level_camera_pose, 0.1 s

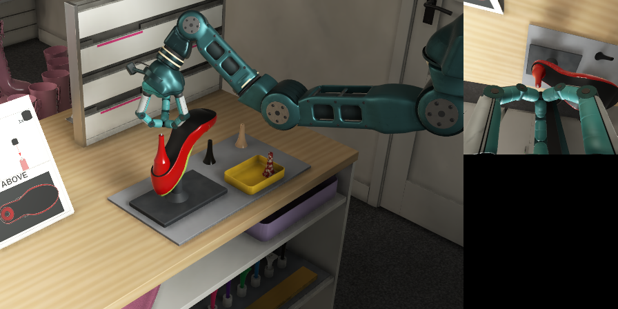R -118 816 1472, 0 100 0, 88 0 48, 8, tips 0 -12 136, 11 6 136, -10 6 136. Base. Camera 1955, 2 52 86, 100 -5 0
R471704618500600500588500548008t500500500i500500500m500500500 B500500500

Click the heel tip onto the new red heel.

R469705618500600500588500548000t500502499i497497498m503497498
